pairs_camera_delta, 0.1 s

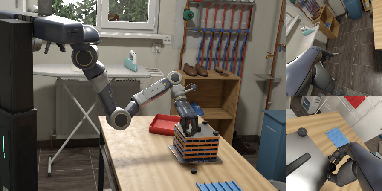R 196 159 1662, -6 96 28, 53 26 -81, 29, tips 15 25 124, 24 69 125, 6 69 125, -10 40 66, -21 39 60. L -490 -248 2115, -6 96 28, -67 16 -72, 96, tips 15 12 123, 21 -106 124, 4 -106 125, -13 -107 122, -28 -104 102. Base. Camera 746, 6 -96 -28

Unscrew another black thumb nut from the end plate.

R: position x=-1 y=+3 z=+1 grip=-7 thumb thumb_x=+0 thumb_y=+3 thumb_z=+0 index index_x=+0 index_y=-3 index_z=+0 middle middle_x=+0 middle_y=-3 middle_z=+0 ring ring_x=+0 ring_y=+0 ring_z=+0 little little_x=+0 little_y=+0 little_z=+0 | L: position x=+0 y=+0 z=+0 rotation rx=+0.1 ry=+0.0 rz=+0.0 | base forward=+0 left=+0 turn_left=+0.0
